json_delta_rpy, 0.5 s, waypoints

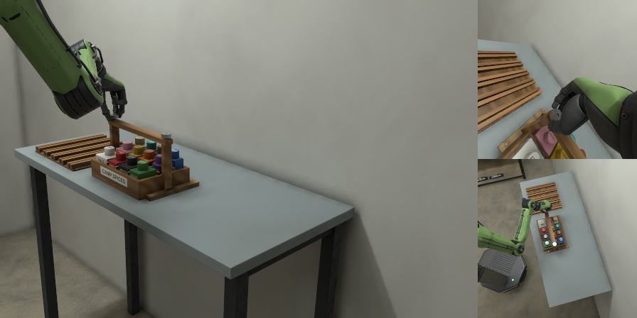R 479 -391 179, -6 -15 -99, 83 -56 4, 25, tips 15 25 125, 24 66 125, 6 64 125, -10 40 65. Base. Camera -1087 -492 557, 93 -18 -32, -17 -98 4

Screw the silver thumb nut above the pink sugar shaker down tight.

{"arm": {"position": {"x": -0.5, "y": -1.0, "z": -0.5}, "rotation": {"roll": 6.5, "pitch": -2.7, "yaw": -13.9}, "grip": 0.07, "thumb": {"thumb_x": 0.9, "thumb_y": 14.2, "thumb_z": -2.9}, "index": {"index_x": -0.8, "index_y": -4.1, "index_z": -0.7}, "middle": {"middle_x": 0.0, "middle_y": -6.2, "middle_z": -1.8}, "ring": {"ring_x": 0.0, "ring_y": 0.0, "ring_z": -2.7}}, "base": {"forward": 0.1, "left": 0.0, "turn_left": 0.0}}
